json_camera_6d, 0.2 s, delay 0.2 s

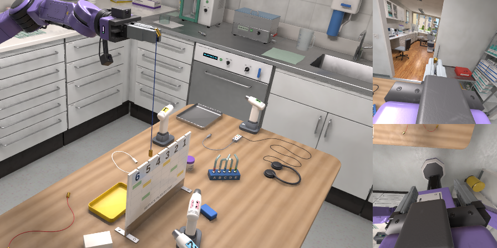R -575 -174 837, -12 87 48, -32 43 -85, 94. L -75 -202 863, 84 30 -45, -53 35 -77, 9. Camera 813, 12 -87 -48
{"right": {"position": [-0.575, -0.174, 0.837], "rotation": [0.939, 0.256, -0.227, -0.321, 0.426, -0.846], "gripper": 0.094}, "left": {"position": [-0.075, -0.202, 0.863], "rotation": [0.076, -0.886, -0.458, -0.534, 0.351, -0.769], "gripper": 0.009}}

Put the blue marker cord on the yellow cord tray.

{"right": {"position": [-0.577, -0.175, 0.837], "rotation": [0.940, 0.255, -0.228, -0.321, 0.426, -0.846], "gripper": 0.094}, "left": {"position": [-0.132, -0.176, 0.900], "rotation": [0.242, -0.811, -0.533, -0.533, 0.349, -0.771], "gripper": 0.000}}
